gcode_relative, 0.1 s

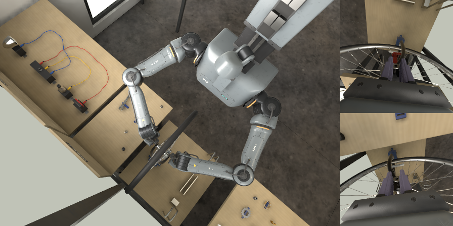R 473 -87 108, 0 11 -99, -100 -1 0, 21. L 471 91 109, 0 -11 -99, 100 1 0, 21. Base. Camera 647 12 1458, -28 -10 -95, -66 74 11

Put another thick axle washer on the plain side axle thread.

T1 G91 G1 X-0.1 Y2.8 Z-0.1 A-0.2 B-0.1 C-0.1 S0.4
T2 G91 G1 X0.5 Y-1.8 Z-0.1 A0.0 B0.0 C0.0 S0.0
